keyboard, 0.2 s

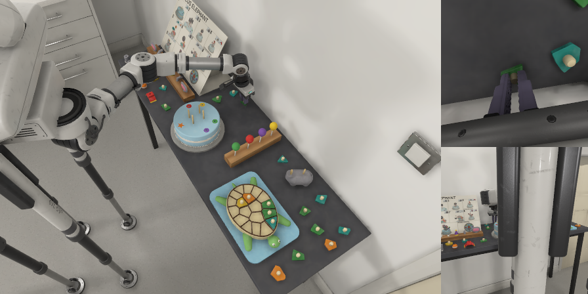R 111 1024 956, 15 98 9, -53 1 85, 11. Base. Camera 1828, 0 83 56, 100 0 0

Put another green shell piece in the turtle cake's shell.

> r2 x11
